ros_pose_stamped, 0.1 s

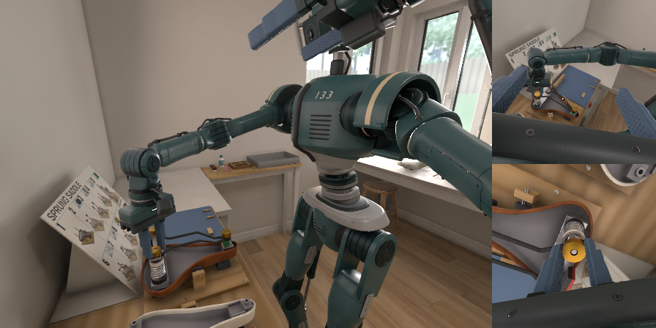R 566 37 145, -1 1 -100, 80 59 0, 26. L 347 245 549, 37 -87 -32, -92 -38 -3, 110. Base. Camera 539 553 480, -36 -89 -28, -92 38 -2
right_pose: {position: {x: 0.5660, y: 0.0369, z: 0.1453}, orientation: {x: -0.450, y: -0.893, z: -0.004, w: 0.006}}
right_gripper: {position: 0.0263}
left_pose: {position: {x: 0.3475, y: 0.2453, z: 0.5492}, orientation: {x: 0.672, y: -0.459, z: 0.488, w: 0.315}}
left_gripper: {position: 0.1100}
base: {forward: 0.0000, left: 0.0000, turn_left: 0.000}

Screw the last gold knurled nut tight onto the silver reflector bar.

right_pose: {position: {x: 0.5667, y: 0.0363, z: 0.1445}, orientation: {x: -0.530, y: -0.848, z: -0.002, w: 0.005}}
right_gripper: {position: 0.0148}
left_pose: {position: {x: 0.3480, y: 0.2453, z: 0.5492}, orientation: {x: 0.672, y: -0.459, z: 0.488, w: 0.315}}
